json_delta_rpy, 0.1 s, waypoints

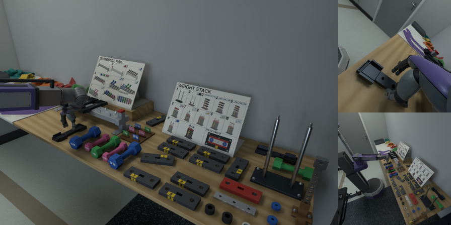R 559 -53 46, 0 0 -100, 5 100 0, 49, tips 15 16 122, 24 79 123, 7 80 123, -8 31 78, -18 32 70. Base. Camera -146 -1029 630, 81 42 -41, 47 -88 2

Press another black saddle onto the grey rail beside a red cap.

{"arm": {"position": {"x": 0.5, "y": 0.3, "z": -7.6}, "grip": 0.53, "thumb": {"thumb_x": -0.1, "thumb_y": -0.5, "thumb_z": -0.2}, "index": {"index_x": 0.0, "index_y": -0.1, "index_z": 0.0}, "middle": {"middle_x": 0.0, "middle_y": -0.4, "middle_z": 0.0}, "ring": {"ring_x": 0.0, "ring_y": -0.3, "ring_z": -0.9}, "little": {"little_x": 0.8, "little_y": 0.6, "little_z": -0.2}}, "base": {"forward": -0.1, "left": 0.5, "turn_left": 0.0}}
